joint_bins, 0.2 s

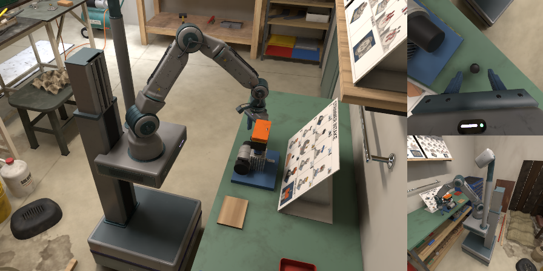R joints -47 30 -26 107 18 47 -35, 492 219 52, -1 1 -100, -72 69 1, 59. Torso joints 384. Base. Camera 621 -967 987, -23 74 -63, 96 30 0

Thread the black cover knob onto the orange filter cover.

131 134 132 131 131 119 123 97 128 128 128 128
